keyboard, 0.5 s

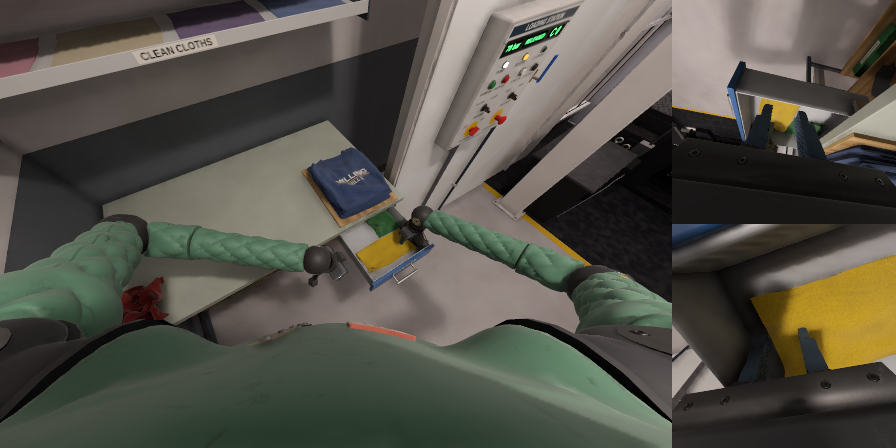R 334 960 500, -7 100 0, -88 -6 -48, 37. L 28 808 314, 42 87 26, -53 0 85, 30. Base. Head 0 58. Camera 1665, 0 85 52, 100 0 0

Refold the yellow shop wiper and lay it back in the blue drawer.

R> a4 s2 x8
